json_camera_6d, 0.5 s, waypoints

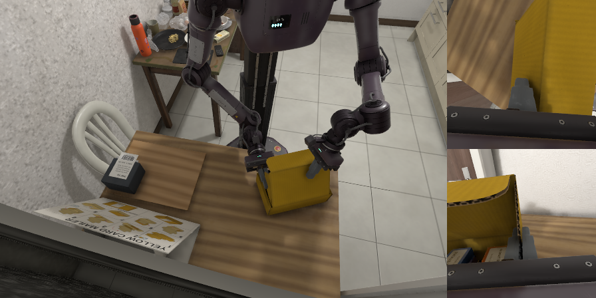R 158 128 861, 20 83 -52, -98 20 -6, 2. L 293 86 805, -24 76 60, -20 -65 74, 0. Base. Camera 906, -5 -55 -83
{"right": {"position": [0.158, 0.128, 0.861], "rotation": [-0.057, -0.518, -0.854, -0.977, 0.203, -0.057], "gripper": 0.002}, "left": {"position": [0.293, 0.086, 0.805], "rotation": [-0.949, -0.060, -0.308, -0.198, -0.647, 0.736], "gripper": 0.000}, "base": [0.000, 0.000, 0.000]}

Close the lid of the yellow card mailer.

{"right": {"position": [0.158, 0.129, 0.862], "rotation": [-0.054, -0.514, -0.856, -0.979, 0.197, -0.056], "gripper": 0.032}, "left": {"position": [0.293, 0.087, 0.806], "rotation": [-0.950, -0.059, -0.308, -0.198, -0.649, 0.735], "gripper": 0.000}, "base": [0.000, 0.000, 0.000]}
